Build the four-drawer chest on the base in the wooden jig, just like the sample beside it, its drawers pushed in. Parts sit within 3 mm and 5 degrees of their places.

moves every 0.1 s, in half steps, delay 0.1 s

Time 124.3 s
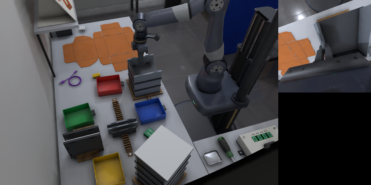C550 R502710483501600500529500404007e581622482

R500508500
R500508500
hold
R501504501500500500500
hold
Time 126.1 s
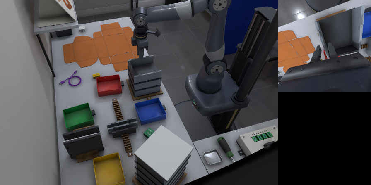C550 R501701481497600499529500404026e584621481

R465490409496500515500
R463498402496500515500
R463502399496500515500
R465506403494500514500
R465510403494500514500
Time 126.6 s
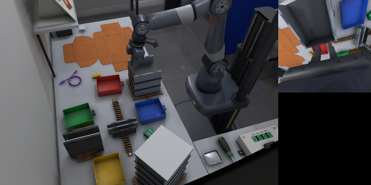C550 R492698457483599496529501404026e582622476

R465512403494500514500
R465514403496500513500
R465516403496500513500
R465516400496498513500
R466516405496498513500
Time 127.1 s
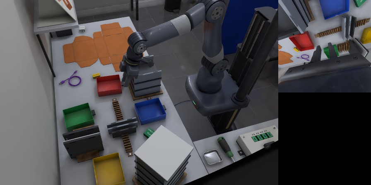C550 R482702430472596492529501404026e573625468

R465520403494500514500
R463522407494500514500
R462522406494500514500
R462524406494500517500
R462526406493500518500
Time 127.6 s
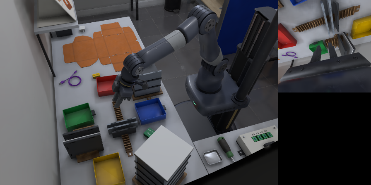C550 R472707404461591489529501404026e563632456

R463526416494500517500
R466526425494500517500
R471526444494500514500
R476524470496500510500
R485518490
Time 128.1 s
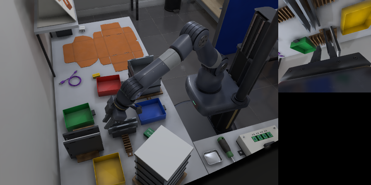C550 R463715382448584485529500404026e556642443

R492510497
R497504500
hold
hold
hold
